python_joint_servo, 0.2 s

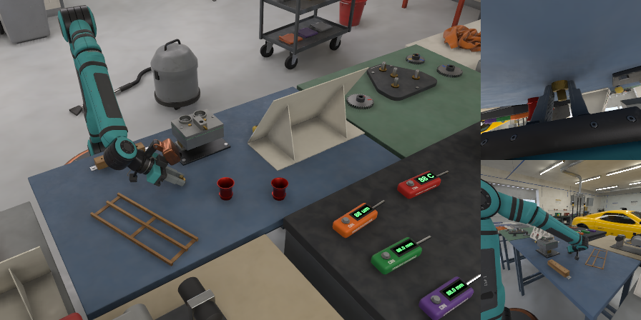R joints -15 0 121 60 62 -109, 573 317 16, -4 78 -62, -100 -5 0, 24. Base. Camera 1762 332 1030, -77 12 -62, 16 99 0
arm.servo_j([-0.267, -0.007, 2.109, 1.044, 1.090, -1.895])
arm.gripper.move(0.024)
base.move(0.000, 0.000, 0.000)

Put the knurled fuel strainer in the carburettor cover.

arm.servo_j([-0.272, -0.007, 2.099, 1.019, 1.093, -1.878])
arm.gripper.move(0.000)
